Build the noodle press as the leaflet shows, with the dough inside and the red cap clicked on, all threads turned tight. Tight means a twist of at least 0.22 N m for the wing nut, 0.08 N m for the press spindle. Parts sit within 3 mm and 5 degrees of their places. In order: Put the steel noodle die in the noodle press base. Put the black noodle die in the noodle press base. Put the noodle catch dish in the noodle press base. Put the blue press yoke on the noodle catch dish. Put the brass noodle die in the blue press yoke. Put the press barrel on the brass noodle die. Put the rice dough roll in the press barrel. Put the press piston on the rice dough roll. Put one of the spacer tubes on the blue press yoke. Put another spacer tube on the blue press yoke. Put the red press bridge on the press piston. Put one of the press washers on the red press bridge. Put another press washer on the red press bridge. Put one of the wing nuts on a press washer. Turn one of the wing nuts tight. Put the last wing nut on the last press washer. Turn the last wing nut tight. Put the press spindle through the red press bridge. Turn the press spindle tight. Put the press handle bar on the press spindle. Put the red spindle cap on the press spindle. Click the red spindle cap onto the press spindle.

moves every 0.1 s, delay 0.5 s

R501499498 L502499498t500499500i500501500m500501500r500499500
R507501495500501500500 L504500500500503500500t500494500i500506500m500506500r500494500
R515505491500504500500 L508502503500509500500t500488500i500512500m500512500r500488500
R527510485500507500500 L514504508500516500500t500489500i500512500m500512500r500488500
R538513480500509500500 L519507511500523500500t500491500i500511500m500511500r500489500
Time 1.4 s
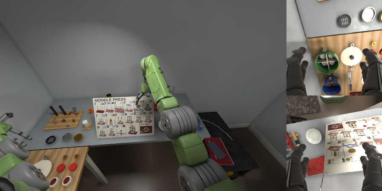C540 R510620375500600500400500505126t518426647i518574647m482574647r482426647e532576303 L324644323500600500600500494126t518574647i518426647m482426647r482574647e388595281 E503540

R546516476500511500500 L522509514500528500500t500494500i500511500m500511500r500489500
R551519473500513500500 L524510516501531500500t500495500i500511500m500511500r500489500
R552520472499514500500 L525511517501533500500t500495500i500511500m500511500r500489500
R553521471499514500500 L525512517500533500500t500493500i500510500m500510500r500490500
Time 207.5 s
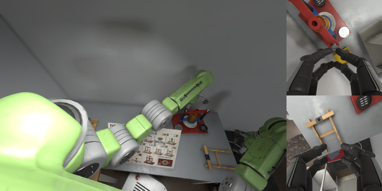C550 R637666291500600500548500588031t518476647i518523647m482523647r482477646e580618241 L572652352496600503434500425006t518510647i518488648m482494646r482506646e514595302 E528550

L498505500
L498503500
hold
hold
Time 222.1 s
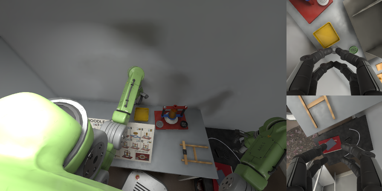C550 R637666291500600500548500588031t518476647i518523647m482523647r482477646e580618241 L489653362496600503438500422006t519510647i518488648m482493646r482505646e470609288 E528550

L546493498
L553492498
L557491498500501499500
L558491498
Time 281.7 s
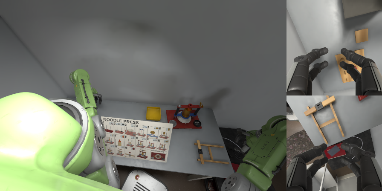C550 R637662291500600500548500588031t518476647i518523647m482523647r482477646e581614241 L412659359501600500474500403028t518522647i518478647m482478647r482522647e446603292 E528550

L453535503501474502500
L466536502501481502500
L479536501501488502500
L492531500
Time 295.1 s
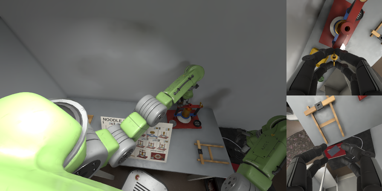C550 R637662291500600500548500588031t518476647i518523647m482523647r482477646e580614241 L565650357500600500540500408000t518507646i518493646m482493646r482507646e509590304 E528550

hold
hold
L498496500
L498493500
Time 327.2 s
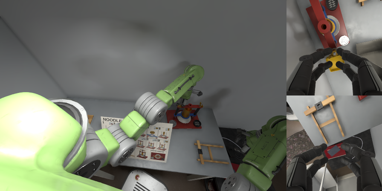C550 R637662291500600500548500588031t518476647i518523647m482523647r482477646e580614241 L564649357500600500483500402009t518512647i518488646m482489646r482512646e508585304 E528550

L499501499500549500500
L498500499500555500500
L498500499501556500500
L497500499500557500500
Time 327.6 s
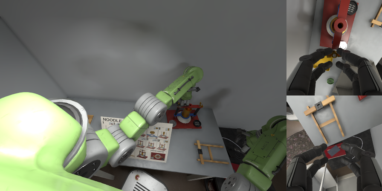C550 R637662291500600500548500588031t518476647i518523647m482523647r482477646e580614241 L564652357500600500511500401009t518512647i518488646m482489646r482512646e508587304 E528550

L497499499500557500500t500501500
L498499500500557500500
L498499500500557500500
L498500499500556500500t500502500
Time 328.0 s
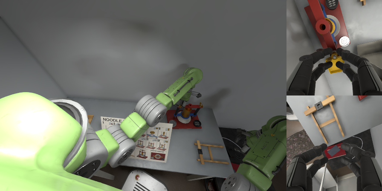C550 R637662291500600500548500588031t518476647i518523647m482523647r482477646e580614241 L564653357500600500445500416008t518511647i518488646m482489646r482512646e508591304 E528550

L498499499500555500500
L498499500500549500500
L499499500500543500500
L498499499500540499500
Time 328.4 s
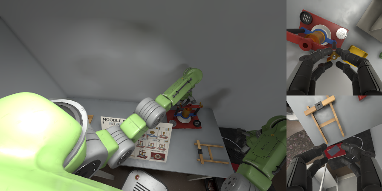C550 R637662291500600500548500588031t518476647i518523647m482523647r482477646e580614241 L564653357500600500401500483007t519511646i518488646m482489646r482512646e508594304 E528550

L498499499500536499500m500499501
L498499499500523500500t499501501
hold
hold
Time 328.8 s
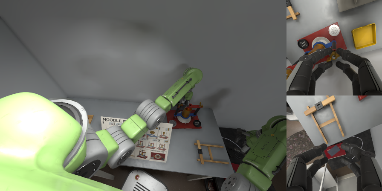C550 R637662291500600500548500588031t518476647i518523647m482523647r482477646e580614241 L564653357500600500416500555008t519512646i518488646m482488646r482512646e508597304 E528550

Lm500499500
L498500499500503500500
L498500499500515500500
L499500500500528500500
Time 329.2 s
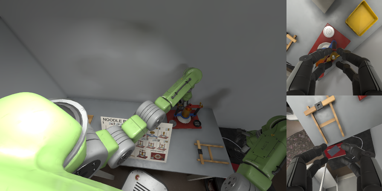C550 R637662291500600500548500588031t518476647i518523647m482523647r482477646e580614241 L564653357500600500445500584009t519512647i518488646m482488647r482512646e508599304 E528550

L499500500500535500500
L498499499501536499500
L498500499501536499500
L498500500500534500500
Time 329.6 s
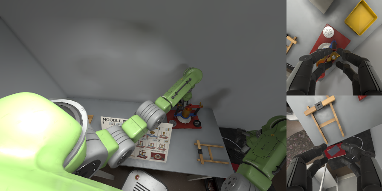C550 R637662291500600500548500588031t518476647i518523647m482523647r482477646e580614241 L564653357500600500448500586009t518513647i518488646m482488647r482512646e508599304 E528550

L498499500500523500500
hold
Lt499500500m500498500
hold
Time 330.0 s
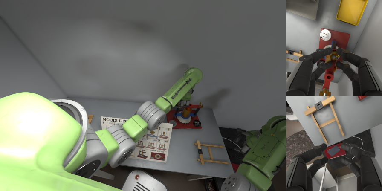C550 R637662291500600500548500588031t518476647i518523647m482523647r482477646e580614241 L565653357500600500494500600009t518512647i518488646m482489646r482512646e508601304 E528550

L498500499500503500500m500497501
L498500499500513500500t499501500
L498500499500524500500
L497500499500529500500
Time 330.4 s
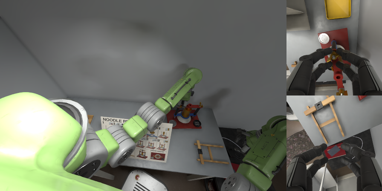C550 R637662291500600500548500588031t518476647i518523647m482523647r482477646e580614241 L564653358500600500520500598008t519512647i518488646m482489646r482512646e508602305 E528550

L497500499500528500500
L497500499500519500500
hold
L497500500m500495501
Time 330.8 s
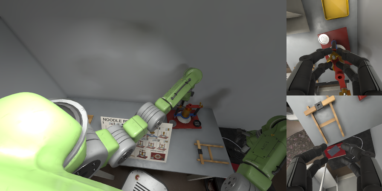C550 R637662291500600500548500588031t518476647i518523647m482523647r482477646e580614241 L565654357500600500537500593008t519512646i518488646m482489646r482512646e509603305 E528550

Lm500495502
L497500500500498500500t498505501i500497500m500491502r500503500
L497499500500485500500t498511501i500492500m500485502r500508500
L497497500500470500500t498512500m500484501
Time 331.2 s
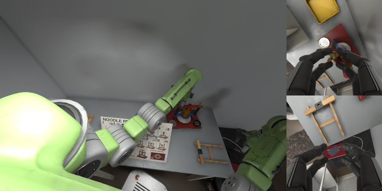C550 R637662291500600500548500588031t518476647i518523647m482523647r482477646e580614241 L564654357500600500560500580008t519512646i518488646m482490646r482512646e509604305 E528550

L497494499500461500500t498511500m500484501
L498489499500462500500t500503500
L498483499500475500500t501498500m500502499
L495479499500489500500t501496500m500507499
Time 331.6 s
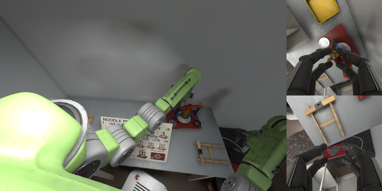C550 R637662291500600500548500588031t518476647i518523647m482523647r482477646e580614241 L564654357500600500552500585013t518514646i518485646m482487646r482514646e509603305 E528550

L481480499500493500500t501497500
L464485499500490500500
L449495500500486500500m500502500e469512491
L440503500500483500500
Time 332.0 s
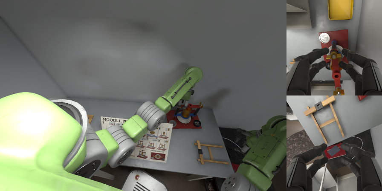C550 R637662291500600500548500588031t518476647i518523647m482523647r482477646e580614241 L564650357500600500506500600027t517523647i518480647m482472647r482520646e509599304 E528550

L437508499499481500500
L437508499499481500500
L437508499499481501500
L438508499499481501500
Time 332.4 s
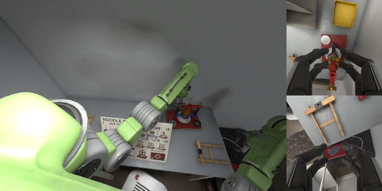C550 R637662291500600500548500588031t518476647i518523647m482523647r482477646e580614241 L552644357500600501492499600025t518520647i518480647m482479646r482520646e500600302 E528550

L438508500500481501500
L438509500500481501500
L437508499500481501500
L437508499499481500500
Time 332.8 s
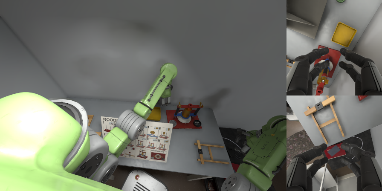C550 R637662291500600500548500588031t518476647i518523647m482523647r482477646e580614241 L527647357501600500465500594025t518520647i518480647m482480647r482520646e485605295 E528550

L437508499499481500500
L438508499500481501500
L439508499500481501500
L439508499500481501500
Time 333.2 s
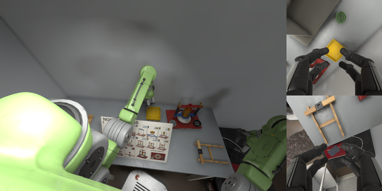C550 R637662291500600500548500588031t518476647i518523647m482523647r482477646e580614241 L501650358500600501441500580025t518520647i518480647m482480647r482520646e474608288 E528550

L439508500500481501500
L438508500500481501500
L438508499500481501500
L439507499500481501500
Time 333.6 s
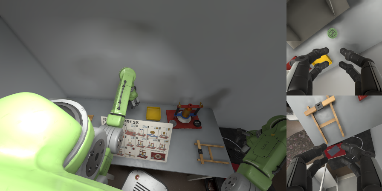C550 R637662291500600500548500588031t518476647i518523647m482523647r482477646e581614241 L475654358501600500421501561025t518520647i518480647m482480647r482520646e466610283 E528550

L439507499500481501500
L438508500500481501500
L438508499500481501500
L438507499501481501500
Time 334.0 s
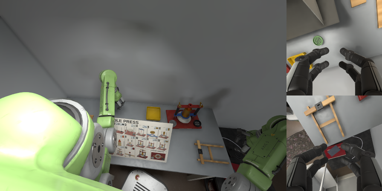C550 R637662291500600500548500588031t518476647i518523647m482523647r482477646e581614241 L450657358501600500407501537025t518520647i518480647m482480647r482520646e460611283 E528550

L438507499501481501500
L439507500500481501500
L440507500500481501500
L442509500500482502500
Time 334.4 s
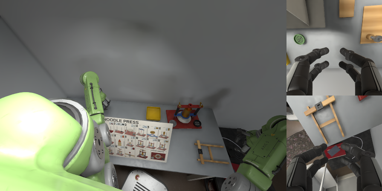C550 R637662291500600500548500588031t518476647i518523647m482523647r482477646e581614241 L425661357501600499400501510025t518520647i518480647m482480647r482520646e453612288 E528550

L453516500501486502500
L466523500501490501500
L483524499501495501500
L495520500
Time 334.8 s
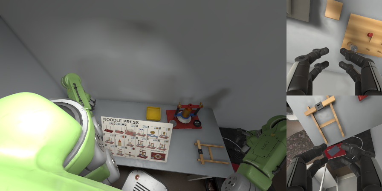C550 R637661291500600500548500588031t518476647i518523647m482523647r482477646e581614241 L399664357501600499402501482025t518520647i518480647m482480647r482520646e441610294 E528550

L501511500
L501503500500500501500
hold
hold
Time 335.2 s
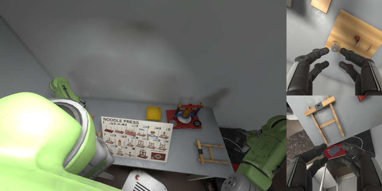C550 R638661291500600500548500588031t518476647i518523647m482523647r482477646e581614241 L384673357501600500406501467025t518520647i518480647m482480647r482520646e433611298 E528550

hold
hold
L502499499
L503498499
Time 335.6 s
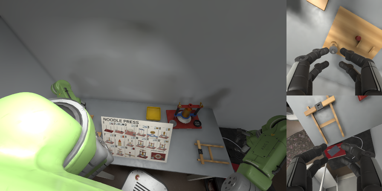C550 R637662291500600500548500588031t518476647i518523647m482523647r482477646e581614241 L384676357500600500406500466025t518520647i518480647m482480647r482520646e433612298 E528550

hold
Le501508499
hold
hold
L501508498500499500500
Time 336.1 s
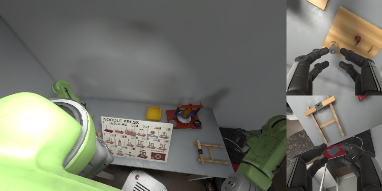C550 R638661291500600500548500588031t518476647i518523647m482523647r482477646e581614241 L384676358500600500406500466025t518520647i518480647m482480647r482520646e434612298 E528550

L501518497
L501525497501499500500
L501526498
L501521498
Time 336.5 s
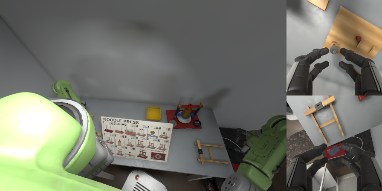C550 R637661291500600500548500588031t518476647i518523647m482523647r482477646e581614241 L384676358500600500406500467025t518520647i518480647m482480647r482520646e433613298 E528550

L500514499500500500500
L500506499
hold
hold
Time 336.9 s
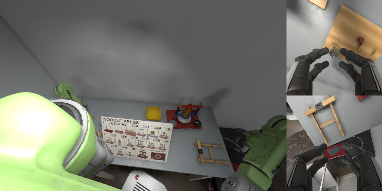C550 R637661291500600500548500588031t518476647i518523647m482523647r482477646e581614241 L385684357500600500406500465025t518520647i518480647m482480647r482520646e434617297 E528550

hold
L500500499t500495500i500505500m500505500r500495500
hold
Lt500495500i500505500m500505500
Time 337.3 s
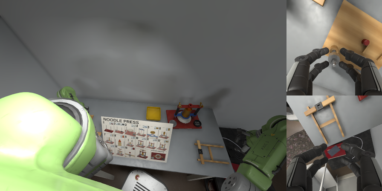C550 R637661291500600500548500588031t518476647i518523647m482523647r482477646e581614241 L385689357500600500406500465025t518520647i518480647m482480647r482520646e434618298 E528550

Lt500495500i500505500m500505500r500495500
Lt500495500i500505500m500505500r500495500
L501498499t500495500i500505500m500505500r500495500
Lt500495500i500505500m500505500r500495500
Lt500495500i500505500m500505500r500495500
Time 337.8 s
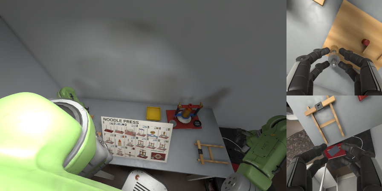C550 R637661291500600500548500588031t518476647i518523647m482523647r482477646e581614241 L385689357500600500406500465016t518516647i518484647m482483647r482516647e433618298 E528550

Lt500499500i500505500m500501500r500495500
Lt500494497i500509496m500509496r500491496
Lt500488493i500518490m500519490r500482490
Lt500482490i500525485m500526485r500475485
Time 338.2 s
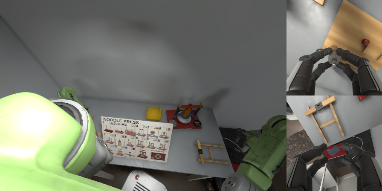C550 R637661291500600500548500588031t518476647i518523647m482523647r482477646e581614241 L385689357500600500406500465005t518510647i518489647m482489647r482511647e434618298 E528550

Lt500483491i500524486m500524486r500476486
hold
L500494498m500523488
L500487498
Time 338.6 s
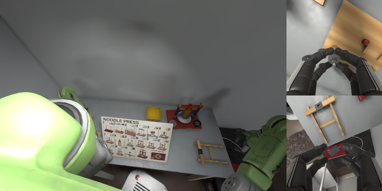C550 R637661291500600500548500588031t518476647i518523647m482523647r482477646e581614241 L385689357500600500406500465000t519507646i518493646m482492646r482507646e434618298 E528550

L500477499
L502468499500499500500
L512460500500497500500m500522487e507493498
L525457501500494500500
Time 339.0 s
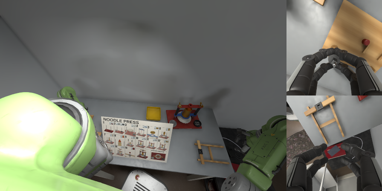C550 R637661291500600500548500588031t518476647i518523647m482523647r482477646e581614241 L385689357500600500406500465000t519505645i518494645m482495645r482506645e434618298 E528550

L541465502500491500500
L554475504500488499500
L560483504499486499500
L561485505499485499500
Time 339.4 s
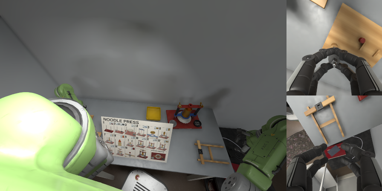C550 R638661291500600500548500588031t518476647i518523647m482523647r482477646e581614241 L386679357500600500407500464000t519505645i518494645m482495645r482506645e435615297 E528550

L560486504500486499500
L560485504500486499500
L560485504500486499500e520493494
L561485504500485498500e518496497
